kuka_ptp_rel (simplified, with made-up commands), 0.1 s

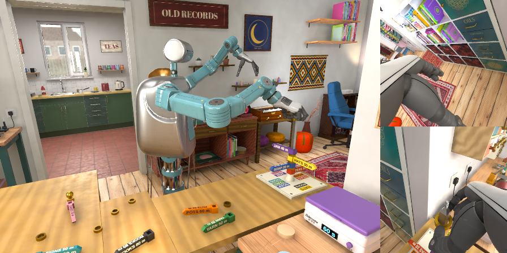R joints 83 44 -67 97 43 -80 105, 631 -231 306, 39 38 -84, 70 -71 0, 16, tips 16 25 106, 17 66 107, 6 44 64. L joints 125 48 -77 101 87 -99 52, 468 229 495, 0 0 -100, -100 0 0, 96, tips 15 12 123, 21 -106 124, 4 -106 125. Torso joints 383. Base. Camera 278 -1252 559, -12 96 -26, 99 11 -3

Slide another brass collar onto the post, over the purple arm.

R: PTP_REL {A1 -2.71, A2 0.11, A3 -0.52, A4 -0.05, A5 -2.32, A6 2.05, A7 1.16}
R: GRIP(13.2)
